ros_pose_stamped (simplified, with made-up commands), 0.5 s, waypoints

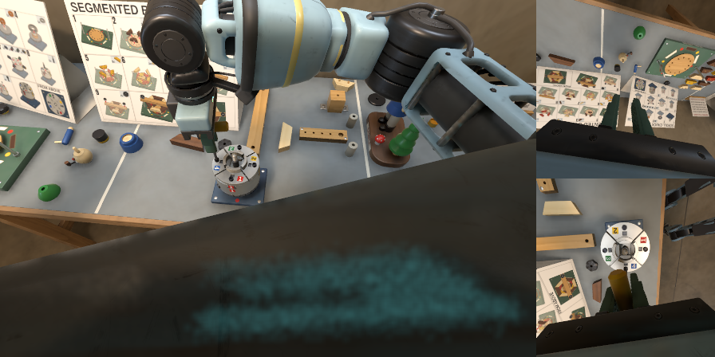R 424 15 175, 0 0 -100, -98 21 0, 18. L 467 381 315, 58 -1 -82, 30 94 19, 21. Base. Head -15 60. Camera 110 -17 541, 48 -13 -87, -26 -97 0
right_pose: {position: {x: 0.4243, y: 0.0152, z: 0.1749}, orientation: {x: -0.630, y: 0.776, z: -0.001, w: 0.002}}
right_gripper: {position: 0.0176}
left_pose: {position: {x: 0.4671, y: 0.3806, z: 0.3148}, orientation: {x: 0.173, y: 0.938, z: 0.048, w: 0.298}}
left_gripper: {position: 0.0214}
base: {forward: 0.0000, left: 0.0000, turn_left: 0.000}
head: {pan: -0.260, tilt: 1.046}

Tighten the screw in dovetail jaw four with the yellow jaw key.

right_pose: {position: {x: 0.4234, y: 0.0153, z: 0.1744}, orientation: {x: -0.135, y: 0.991, z: 0.000, w: -0.002}}
right_gripper: {position: 0.0000}
left_pose: {position: {x: 0.4670, y: 0.3801, z: 0.3154}, orientation: {x: 0.174, y: 0.939, z: 0.047, w: 0.292}}
base: {forward: -0.0001, left: 0.0000, turn_left: 0.000}
head: {pan: -0.257, tilt: 1.045}
